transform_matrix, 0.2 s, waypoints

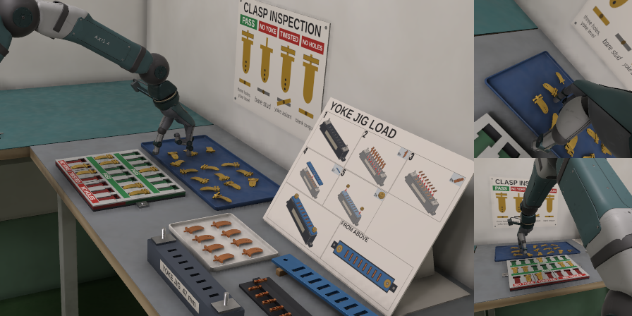R 372 -547 30, -10 18 -98, 47 -86 -21, 57, tips 15 -2 124, 15 96 125, 6 43 74. Base. Camera -1359 -509 672, 93 -11 -35, -10 -99 6
matrix: 0.879 0.466 -0.100 0.372 0.476 -0.860 0.183 -0.547 -0.001 -0.209 -0.978 0.030; gripper: 0.057; thumb: 0.015 -0.002 0.124; index: 0.015 0.096 0.125; middle: 0.006 0.043 0.074
base: 0.000 0.000 0.000

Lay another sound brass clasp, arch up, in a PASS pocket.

matrix: 0.877 0.469 -0.101 0.380 0.480 -0.858 0.182 -0.554 -0.001 -0.208 -0.978 0.030; thumb: 0.015 -0.003 0.124
